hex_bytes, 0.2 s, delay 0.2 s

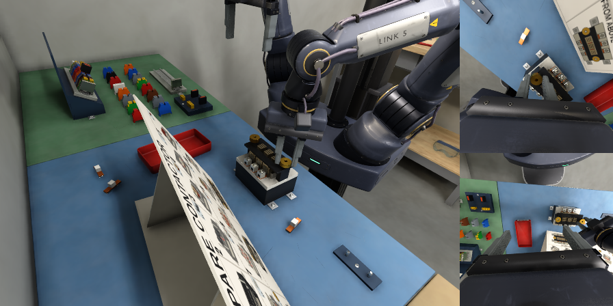R 49 164 646, 0 100 0, 67 0 -74, 110. L 141 358 450, 0 100 0, -97 0 24, 25. Camera 479, 3 61 79, 100 -5 0

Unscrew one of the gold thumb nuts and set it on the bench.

8008008008008008000007FD8057FE7FF80225DD17
